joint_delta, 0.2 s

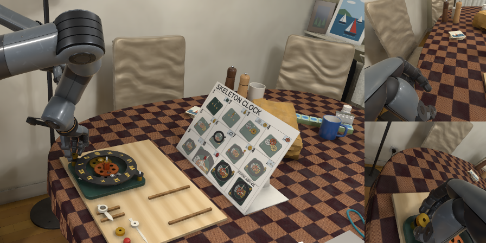R joints 109 65 -128 133 -150 30 -94, 397 -100 69, 2 -1 -100, 77 64 1, 24, tips 17 26 123, 25 66 125, 6 67 125, -13 40 67. L joints 73 94 -80 131 -126 46 -66, 496 167 175, 18 -51 -84, -87 -48 11, 13, tips 16 -26 123, 25 -67 125, 6 -43 74, -13 -40 67. Torso joints 617. Base. Camera -12 -1092 736, 59 68 -44, 79 -61 11

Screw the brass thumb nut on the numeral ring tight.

R486508513500508510490492t500503500i499494500m500495500r500500499 L500500500500500500500501t500500500i499500500m500500500r500500500 B500500500
